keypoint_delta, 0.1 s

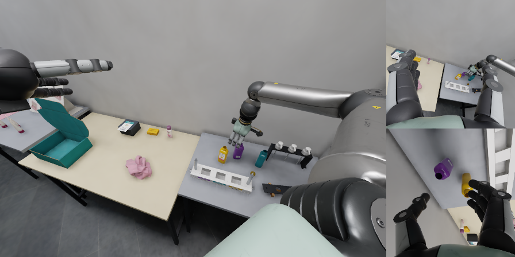R 244 562 555, 2 98 19, -57 17 -81, 78, tips 0 -53 145, 23 43 147, 0 43 147, -23 43 147. L -242 117 306, 35 33 88, 92 -32 -24, 126, tips 0 76 145, 23 -74 147, 0 -74 147, -23 -74 147. Base. Camera 1610, 0 66 75, 100 0 0

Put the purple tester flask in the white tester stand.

R506504509525510453477493530t500506499i500499500m500499500r500499500 L500500500500499500500499500 B500500500
